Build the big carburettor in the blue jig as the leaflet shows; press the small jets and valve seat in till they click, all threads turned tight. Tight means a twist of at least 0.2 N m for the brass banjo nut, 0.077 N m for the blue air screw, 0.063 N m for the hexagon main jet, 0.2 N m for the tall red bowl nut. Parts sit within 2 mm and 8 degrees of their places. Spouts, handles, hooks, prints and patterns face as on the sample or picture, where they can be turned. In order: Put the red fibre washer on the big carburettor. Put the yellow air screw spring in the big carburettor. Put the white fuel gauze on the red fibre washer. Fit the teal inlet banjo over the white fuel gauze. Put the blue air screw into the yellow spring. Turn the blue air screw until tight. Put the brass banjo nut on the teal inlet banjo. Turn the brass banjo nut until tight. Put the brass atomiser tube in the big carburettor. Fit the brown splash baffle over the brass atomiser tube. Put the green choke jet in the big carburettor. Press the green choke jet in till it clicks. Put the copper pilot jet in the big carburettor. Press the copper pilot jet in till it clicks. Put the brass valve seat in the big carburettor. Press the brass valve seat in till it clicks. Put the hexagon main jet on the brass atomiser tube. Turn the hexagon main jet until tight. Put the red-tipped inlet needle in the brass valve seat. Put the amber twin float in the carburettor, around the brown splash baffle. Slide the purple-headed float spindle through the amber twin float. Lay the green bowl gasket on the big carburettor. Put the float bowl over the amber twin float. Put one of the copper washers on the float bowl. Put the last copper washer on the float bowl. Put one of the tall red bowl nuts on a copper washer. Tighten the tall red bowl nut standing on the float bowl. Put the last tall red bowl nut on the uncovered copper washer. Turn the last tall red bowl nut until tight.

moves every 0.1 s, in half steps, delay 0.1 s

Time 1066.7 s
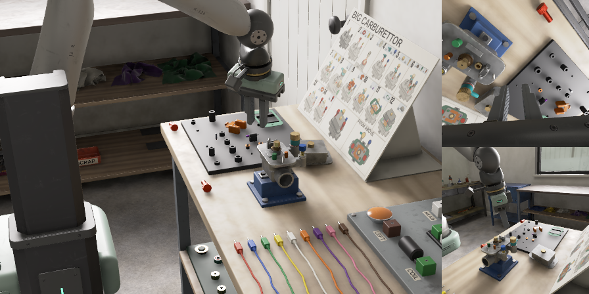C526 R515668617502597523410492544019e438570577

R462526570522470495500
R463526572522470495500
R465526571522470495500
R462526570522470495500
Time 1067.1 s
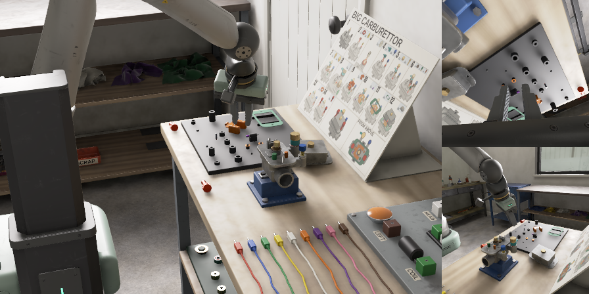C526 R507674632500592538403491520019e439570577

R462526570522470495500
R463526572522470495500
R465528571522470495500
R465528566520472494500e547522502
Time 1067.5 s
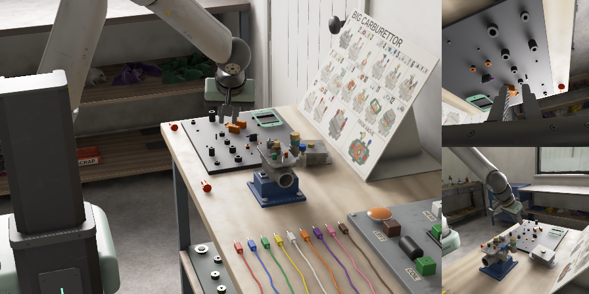C526 R499680648493585552400494496019e445572578

R471528556518476495500
R478528543516480496500
R486526525510486497500
R494522510504492500500
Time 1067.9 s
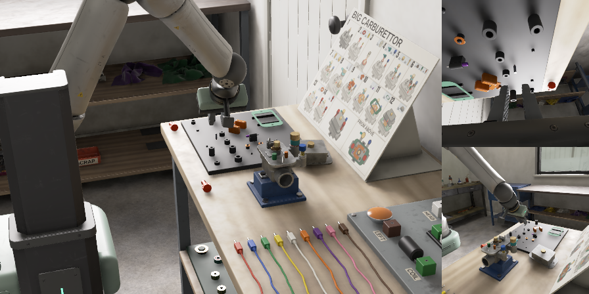C526 R492686661485578561403499477019e455577579

R499514503
hold
hold
hold
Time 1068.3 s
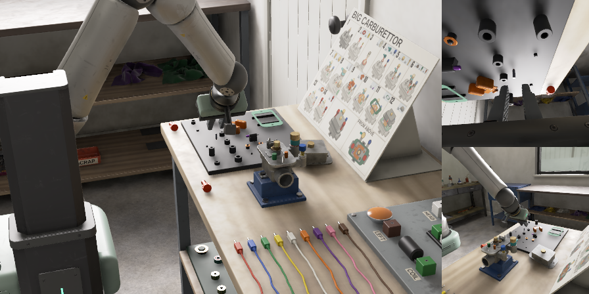C526 R492690662483577562404500474019e459579580

R500510500
R500520500
R501520502
R501512502
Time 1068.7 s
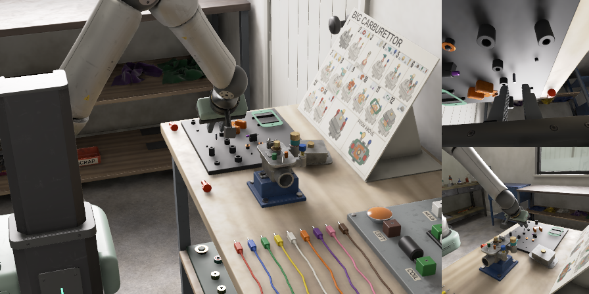C526 R492692662483577562404500474019e460580580

R500506500
hold
hold
R500500500502500499496
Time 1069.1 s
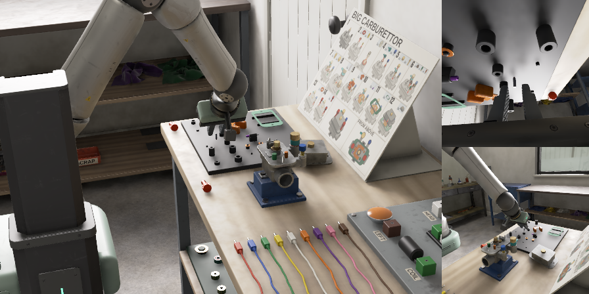C526 R492693662483577562404500474019e462581580

hold
R500500500500500500496
R500500500500500500496
R500500500500500500497
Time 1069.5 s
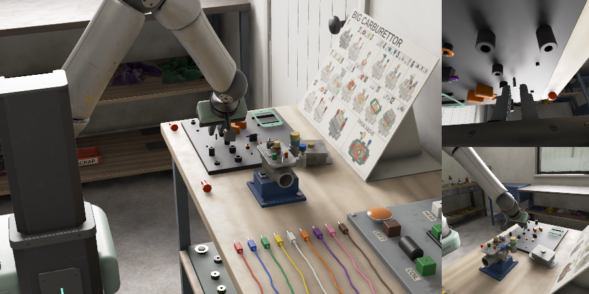C526 R492693662483576562404500474011e462581580

R500500500500500500497
hold
R500500500500500500497
hold
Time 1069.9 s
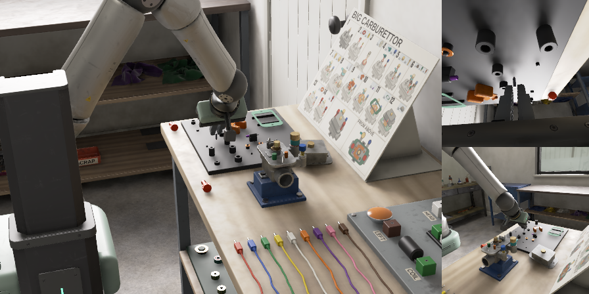C526 R492693662483576562404500474003e462581580

hold
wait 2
R502490499500500500506
R503480494
R509472482
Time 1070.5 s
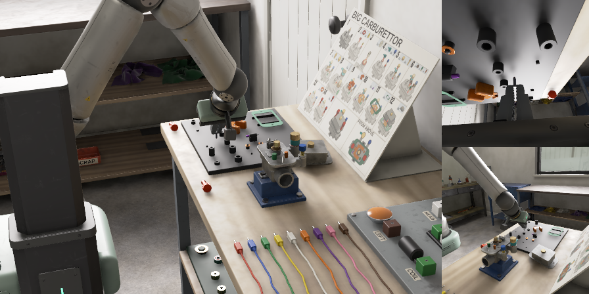C526 R492692662483576562404500474003e461581580

R517470468
R529464448
R538460430
R542458421
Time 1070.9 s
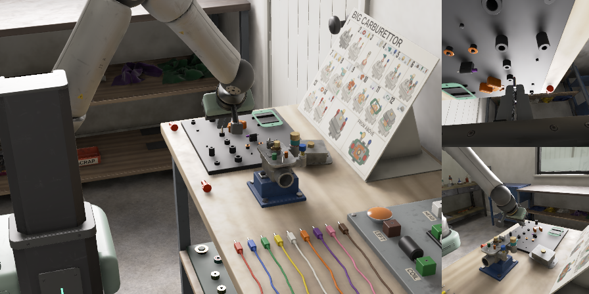C526 R497685653483576562404500474003e456577576

R545458418
R546458417
R545458418e489494470
R545458418e493496470
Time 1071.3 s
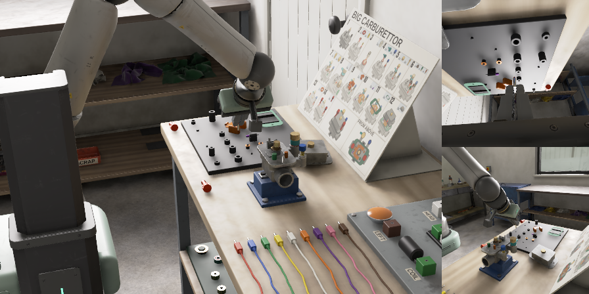C526 R508674633483576562404500474003e451574569

R546458417
R545460418
R545462418
R543474423
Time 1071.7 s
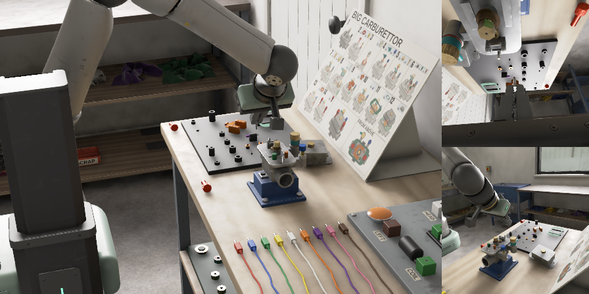C526 R516666616483576562404500474003e450574565

R537490433
R524510456
R514524475
R506524490
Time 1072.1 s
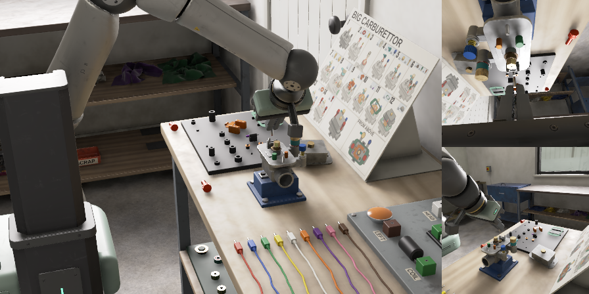C526 R523665604483576562404500474003e454576561

R501520497
hold
R501504502
hold
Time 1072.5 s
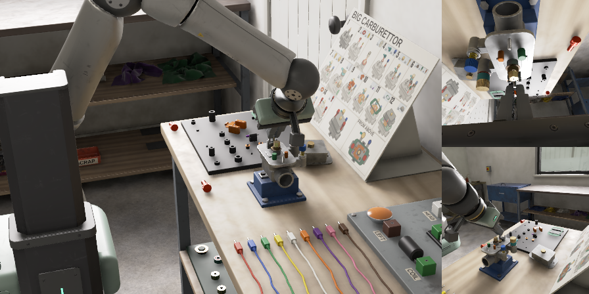C526 R523669603483576562404500474003e456577560

R500500500
hold
R500504500
R500510500e505504493
R500510500
R500506500
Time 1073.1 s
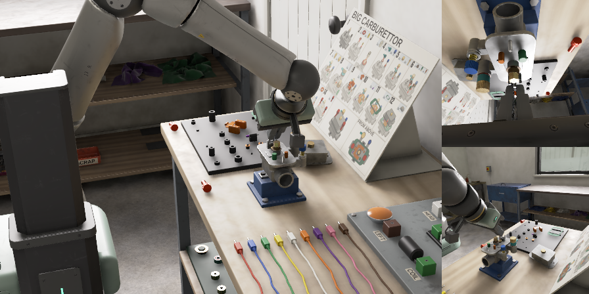C526 R523670603483576562404500473003e457577560

R500504500
R500506500
R500506500
R500506500
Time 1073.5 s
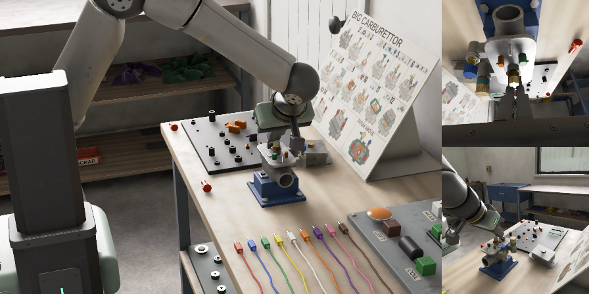C526 R523671603483576562404500474003e457578560

R500504500
R500504500
hold
hold
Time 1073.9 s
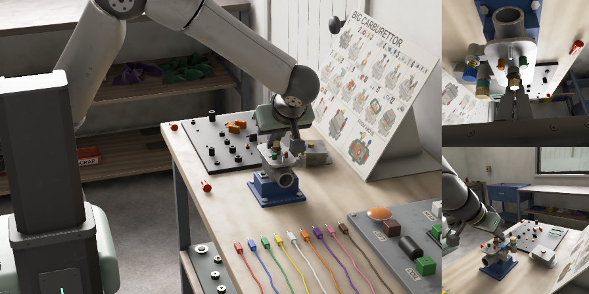C526 R523672603483576562404500474003e458578559

hold
R500500500
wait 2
R500500500500500500510
R500500500500500500506
hold
R500498500
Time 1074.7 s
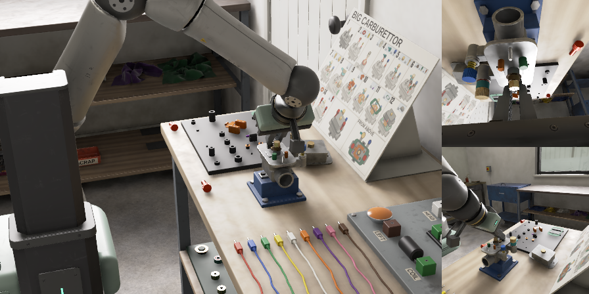C526 R523672603483576562404500474008e458578559

hold
hold
hold
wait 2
R500490500
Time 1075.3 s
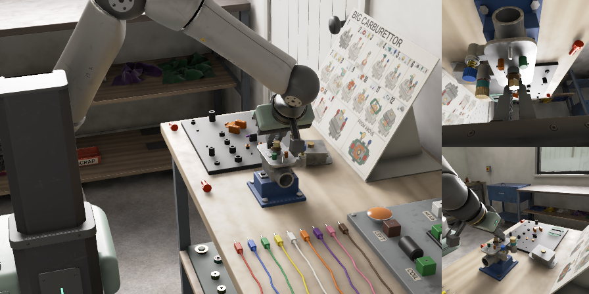C526 R523672603483576562404500474008e458578560

R499476503497498499500
R495466516493492495500
R490464537489486492500
R484482563484478488500
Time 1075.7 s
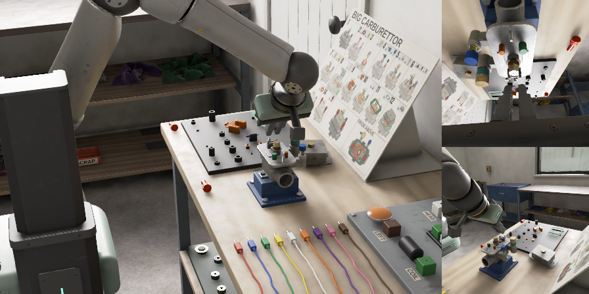C526 R523666605483579559405502470008e455576561

R479508584481474485540
R475524595480474483540
R475530593480474483529e505504540
R476534592480472483500
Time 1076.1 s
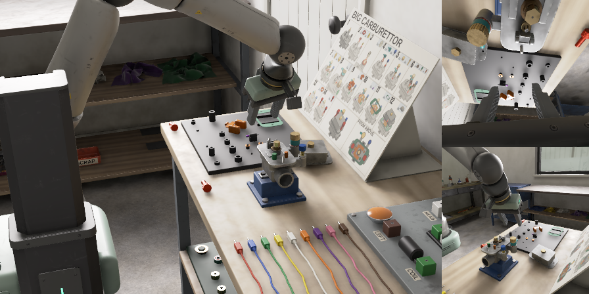C526 R518668624482588543413506452055e453575570

R476534592480472483500
R475532593480474483500
R476532592481474485500
R476534592481474485500
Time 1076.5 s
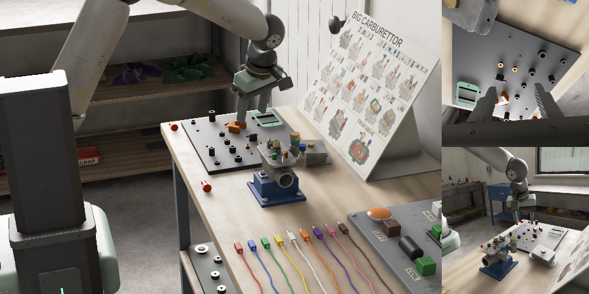C526 R513676644486596526426507434055e455577581

R476534592480474483500
R474534588480474483500e510528570
R479536584481474485500e510532570
R484534567484478488500e506532562
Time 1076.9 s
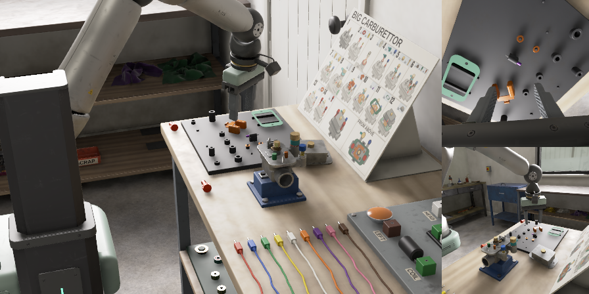C526 R507683664494599508441503419055e458583596

R486530550490484490500e501526549
R493526526494492492500e503518530
R497524511496496497500e504510516
R499514503499498498500
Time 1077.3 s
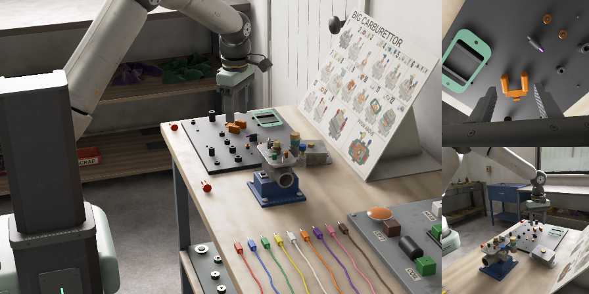C526 R505690673500600500450500413055e459589607

R500504500
hold
hold
R500512500
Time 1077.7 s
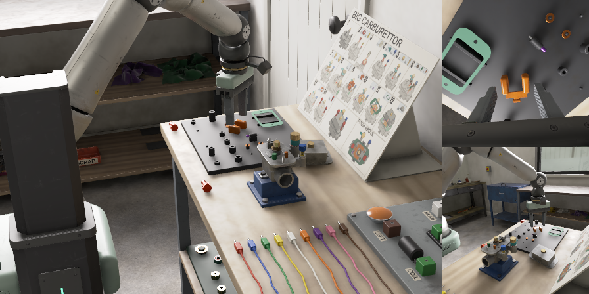C526 R505691673500600500451500413055e459589608

R500524500
R500524500
R500516500
R500508500
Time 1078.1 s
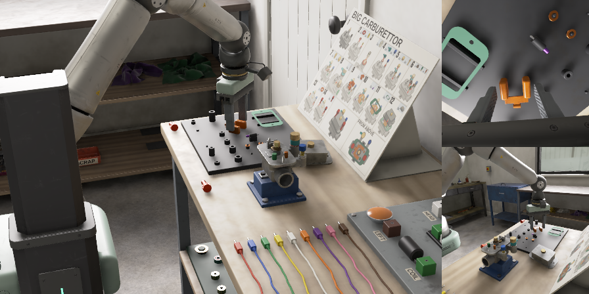C526 R505695673500600500451500413055e460591609

R500506500
hold
hold
R500500500500500500497
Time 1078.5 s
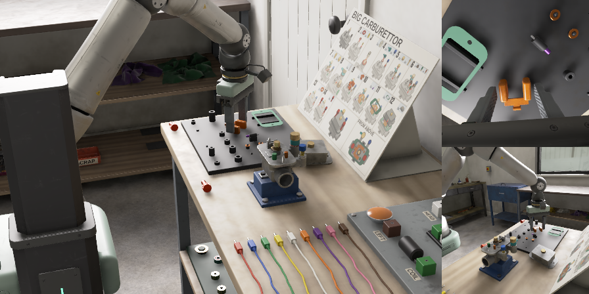C526 R505696673500600500451500413055e460591610

hold
R500500500500500500497
hold
R500500500500500500497
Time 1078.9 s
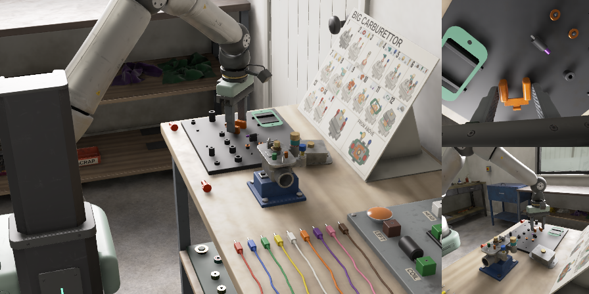C526 R505696673500600500451500413049e460591610

hold
R500500500500500500497
hold
R500500500500500500497
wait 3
R500490500
R501478497500502500500
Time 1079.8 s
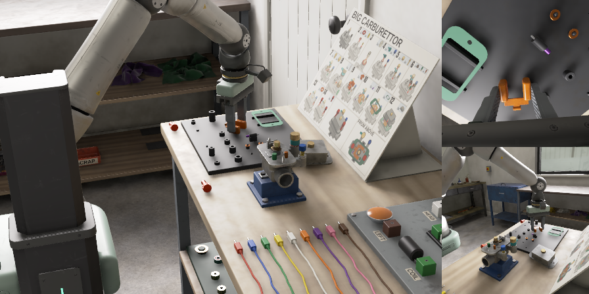C526 R505696673500600500451500413045e460591610

R503466489500506500500
R506460477500512500500
R511454453500518500500
R518452432501522502500
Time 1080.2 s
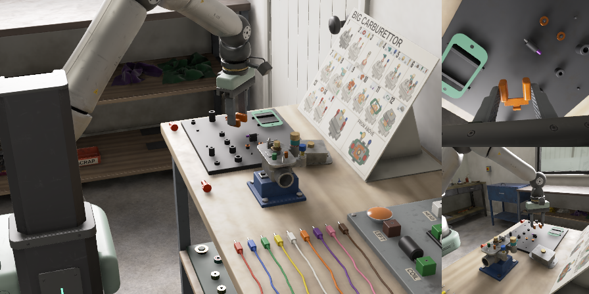C526 R506690671500600500446500416045e458588607

R523458415501526502500
R525466407498528501500e484470448
R525470405498526501500e484474448
R525472405500526500500
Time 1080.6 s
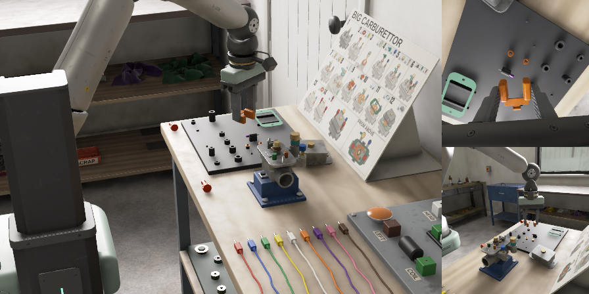C526 R510680653500600500431500427045e453580596

R525470405500526500500
R526470405498526501500
R526472405498528501500
R526470405500528500500
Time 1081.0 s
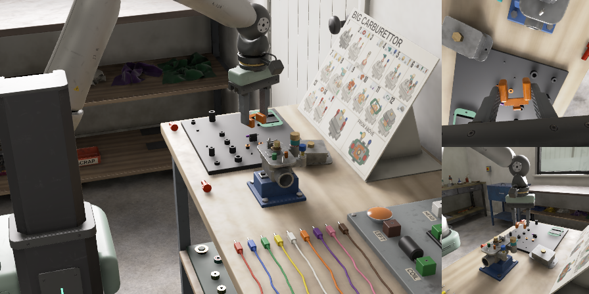C526 R516674632500600500418500442045e449575587

R525470403500526500500
R525472405500526500500
R523478415500524500500
R520482426498520501500e498496474
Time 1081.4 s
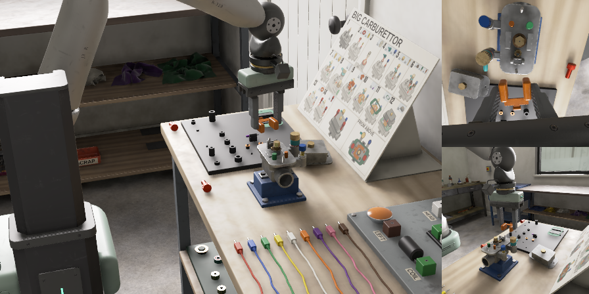C526 R521667611500600501408500461045e445572580

R515492442498516501500
R511502460499512498500
R506510481
R502514492500502500500
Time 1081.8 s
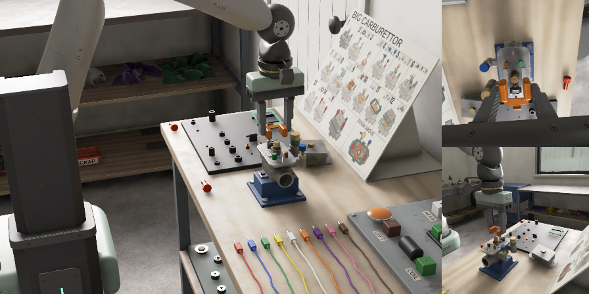C526 R525666598500600500404500473045e444572576

R501512497
hold
hold
hold
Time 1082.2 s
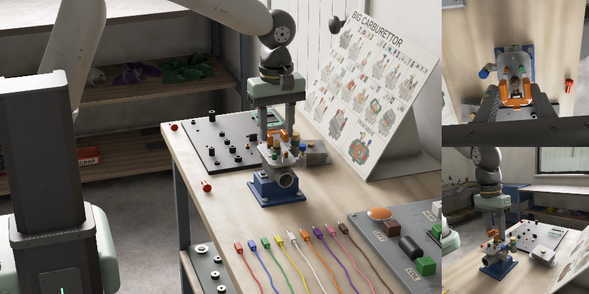C526 R525668597500600500404500473045e445572576

R500502500
R500508500
R500514500
R501516502
R500516500
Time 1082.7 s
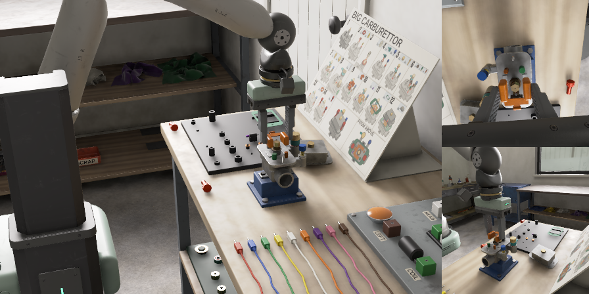C526 R525670597500600500404500473045e446572576

R500514500
R500508500
R498504501
R500504500
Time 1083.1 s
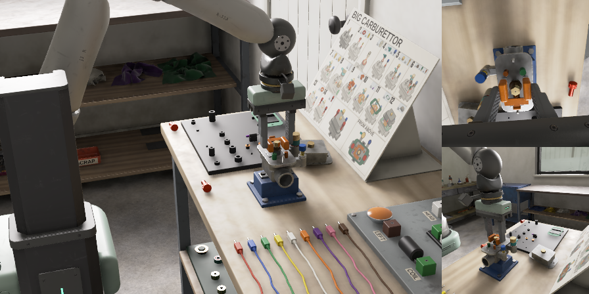C526 R525672597500600500404500473045e447573576

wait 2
R498500501
hold
R500502500
hold
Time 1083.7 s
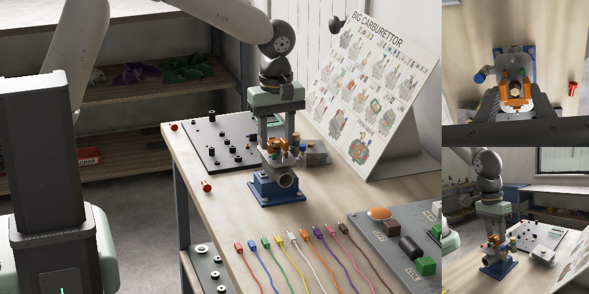C526 R525673597500600500404500473045e447573576

hold
R500502500
hold
R500504500
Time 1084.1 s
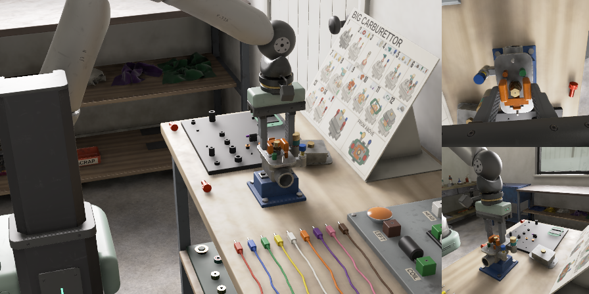C526 R525673597500600500404500473045e447573576

hold
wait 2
R500502500
R500504500
hold
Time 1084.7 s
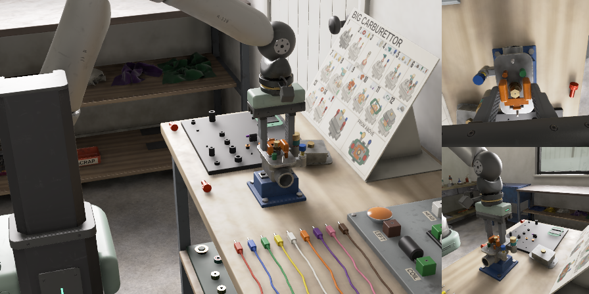C526 R525674597500600500404500473045e447573576

R500502500500500500506
R500500500
R500498500
hold
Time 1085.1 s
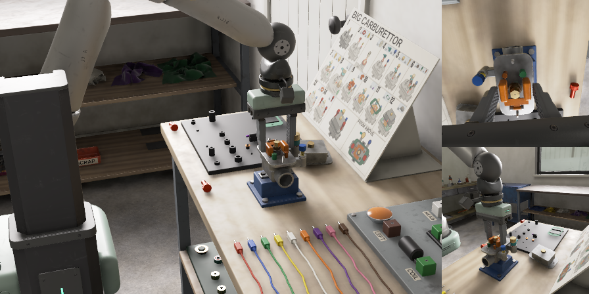C526 R525674597500600500404500473051e448573576

hold
hold
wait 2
R500480500
R499462503500498500500
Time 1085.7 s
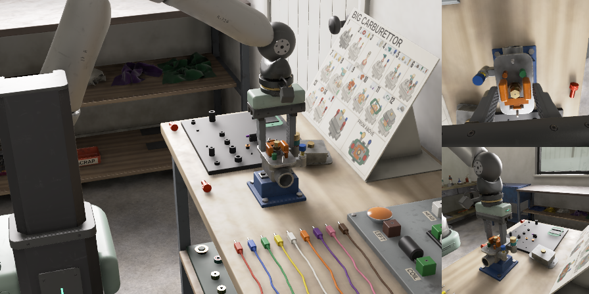C526 R525674597500600500404500473051e447573576

R496456514500484500500
R493464529500470500500
R488482542500464500500
R486500550500464500469
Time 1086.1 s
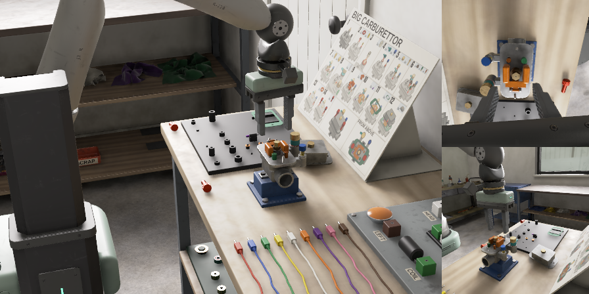C526 R524665601500600501409501459051e444572576

R487512552500464500500
R487518552500462500500
R486520550500462500500
R486522550500464500500
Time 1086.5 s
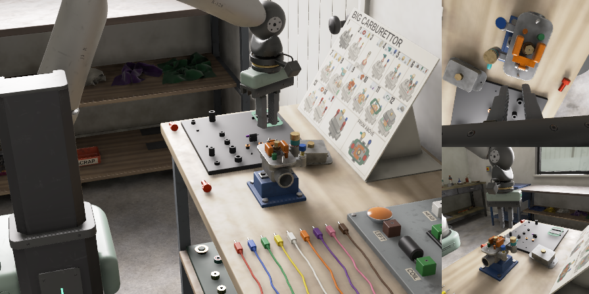C526 R521668613500600500424500435020e445572579

R486522550500464500500
R486522550500464500500e516508509
R488522550500464500500
R488522550500464500500
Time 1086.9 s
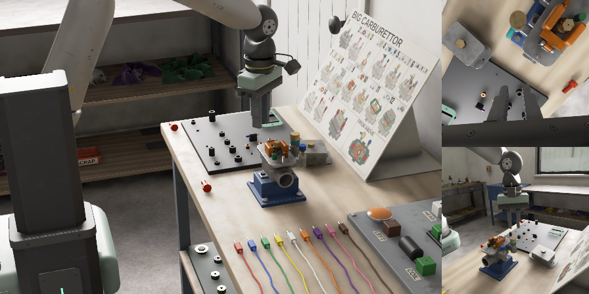C526 R518673624500600500445500417020e448574582

R487522552500462500500
R486522550500462500500
R486522550500464500500
R486522550500464500500
